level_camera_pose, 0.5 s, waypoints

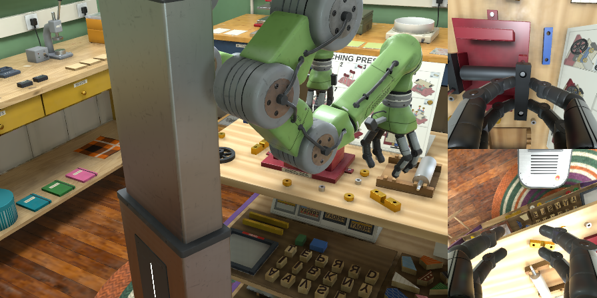R 354 531 992, 0 100 0, -61 0 79, 48, tips 18 -32 146, 18 32 147, -18 32 146, -18 -32 147. L 276 580 1431, 0 100 0, 51 0 86, 13, tips 18 14 145, 18 -15 146, -18 -16 145, -18 13 145. Base. Camera 715, -2 43 90, 100 4 0
R589633498500600500439500579048t500500500i500500500m500500500r500500500 L569645608500600500551500586013t500500500i500500500m500500500r500500500 B500500500

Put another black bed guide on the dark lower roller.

Rt500499500 L569648607500600500551500586001t500470481i501546466m501544469r501457470
